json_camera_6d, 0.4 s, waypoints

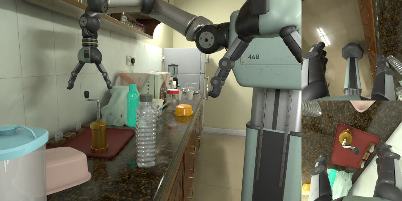R -238 -61 868, -3 99 15, -98 0 -21, 126, tips 0 -75 145, 23 74 147, 0 74 147, -23 74 147. L 174 -13 347, -1 99 16, -79 -10 61, 126, tips 0 76 145, 23 -74 147, 0 -74 147, -23 -74 147. Base. Camera 1191, 1 -99 -16
{"right": {"position": [-0.238, -0.061, 0.868], "rotation": [0.206, 0.158, -0.966, -0.978, 0.001, -0.208], "gripper": 0.126, "thumb": [0.000, -0.075, 0.145], "index": [0.023, 0.074, 0.147], "middle": [0.000, 0.074, 0.147], "ring": [-0.023, 0.074, 0.147]}, "left": {"position": [0.174, -0.013, 0.347], "rotation": [-0.614, 0.119, -0.781, -0.789, -0.102, 0.605], "gripper": 0.126, "thumb": [0.000, 0.076, 0.145], "index": [0.023, -0.074, 0.147], "middle": [0.000, -0.074, 0.147], "ring": [-0.023, -0.074, 0.147]}, "base": [0.000, 0.000, 0.000]}

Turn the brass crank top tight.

{"right": {"position": [-0.232, -0.055, 0.866], "rotation": [0.867, 0.081, -0.492, -0.499, 0.130, -0.857], "gripper": 0.126, "thumb": [0.000, -0.075, 0.145], "index": [0.023, 0.074, 0.147], "middle": [0.000, 0.073, 0.147], "ring": [-0.023, 0.074, 0.147]}, "left": {"position": [0.174, -0.013, 0.346], "rotation": [-0.614, 0.118, -0.781, -0.789, -0.103, 0.605], "gripper": 0.126, "thumb": [0.000, 0.076, 0.145], "index": [0.023, -0.074, 0.147], "middle": [0.000, -0.074, 0.147], "ring": [-0.023, -0.074, 0.147]}, "base": [0.000, 0.000, 0.000]}
